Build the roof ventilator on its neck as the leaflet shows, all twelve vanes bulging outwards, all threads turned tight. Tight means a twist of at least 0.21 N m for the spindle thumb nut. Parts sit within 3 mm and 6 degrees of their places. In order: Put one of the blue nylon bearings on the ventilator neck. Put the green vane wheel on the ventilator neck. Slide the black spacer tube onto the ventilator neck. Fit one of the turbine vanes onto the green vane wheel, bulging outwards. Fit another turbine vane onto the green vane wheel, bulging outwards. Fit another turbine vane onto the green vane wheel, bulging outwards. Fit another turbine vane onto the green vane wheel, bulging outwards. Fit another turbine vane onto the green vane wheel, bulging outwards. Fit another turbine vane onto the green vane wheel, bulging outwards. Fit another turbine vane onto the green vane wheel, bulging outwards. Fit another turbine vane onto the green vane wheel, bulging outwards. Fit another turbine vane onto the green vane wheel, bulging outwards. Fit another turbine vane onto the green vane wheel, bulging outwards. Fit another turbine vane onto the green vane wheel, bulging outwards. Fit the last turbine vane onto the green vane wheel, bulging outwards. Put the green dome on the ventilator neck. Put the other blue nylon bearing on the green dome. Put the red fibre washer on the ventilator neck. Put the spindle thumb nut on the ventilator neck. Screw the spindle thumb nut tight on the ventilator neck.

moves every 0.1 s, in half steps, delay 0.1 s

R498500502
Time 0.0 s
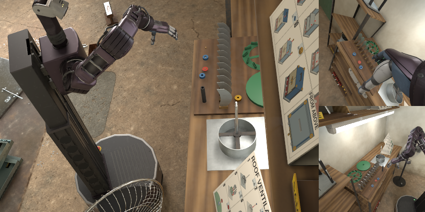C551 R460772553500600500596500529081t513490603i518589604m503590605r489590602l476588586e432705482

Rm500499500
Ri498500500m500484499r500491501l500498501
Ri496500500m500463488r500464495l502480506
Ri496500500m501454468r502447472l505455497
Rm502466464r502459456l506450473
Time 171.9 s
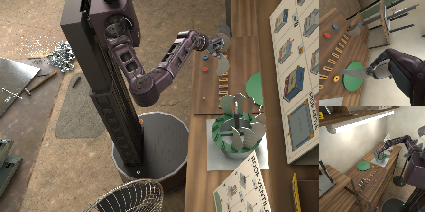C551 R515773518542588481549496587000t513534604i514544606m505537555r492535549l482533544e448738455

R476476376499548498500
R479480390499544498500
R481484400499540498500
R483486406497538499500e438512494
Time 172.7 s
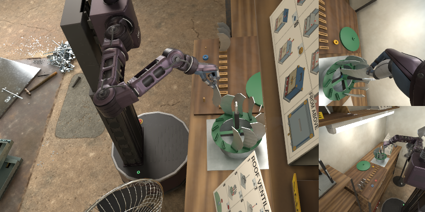C551 R506767473527587460589493545000t513534604i514544606m505537555r492535549l482533544e418740450

R486508368497554497500
R492524374497552497500
R505544395495544498500
R516566425495532498500
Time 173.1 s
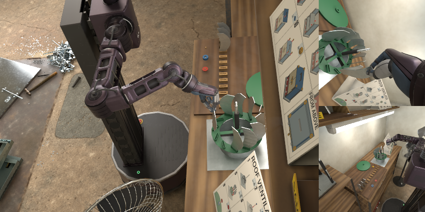C551 R503769448513587452599492511000t513534604i514544606m505537555r492535549l482533544e410741451

R526572462495520498500
R529566493497512497500
R527548520497506499500
R519528533
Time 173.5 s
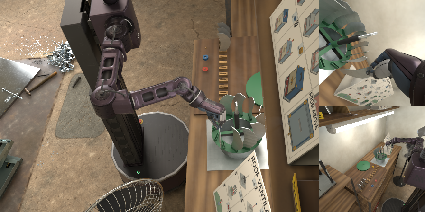C551 R507782440507585449600490498000t513534604i514544606m505537555r492535549l482533544e414741450

R513512534
R507504523
R502500512
hold
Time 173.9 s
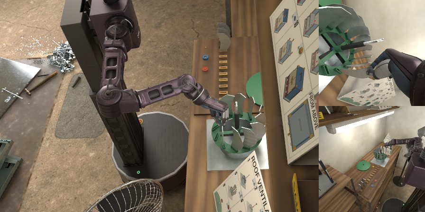C551 R510785445507585448600490498000t513534604i514544606m505537555r492535549l482533544e419741450

hold
hold
Rt502508497i501493497m500501499r499501499l500501500
hold
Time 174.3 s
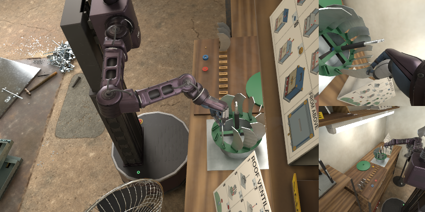C551 R510784445507585448600490498000t513534604i514544606m505537555r492535549l482533544e419741450

hold
hold
R501502502500494500500
R503504501500488500500
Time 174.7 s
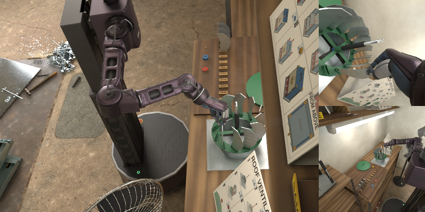C551 R510784445507585448600490498000t513534604i514544605m505538554r491536548l482534544e419741450

R504506500500486500500
R504504500499486498500
R503504501
hold
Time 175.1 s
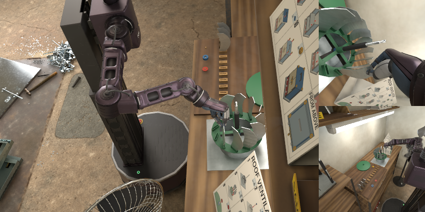C551 R511786445512585449599490507000t513534604i514544605m505538554r491536548l482534544e418741450

R501502502
R501504502
R501508502
R499510503
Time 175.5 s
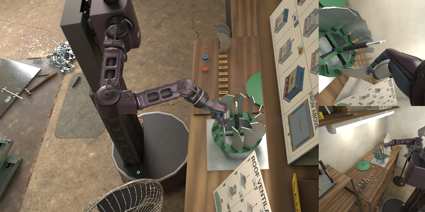C551 R511786445513585449599490508000t513534604i514544605m505538554r491536548l482534544e417741450

R499510503
R500512504
R500512504
R499512503
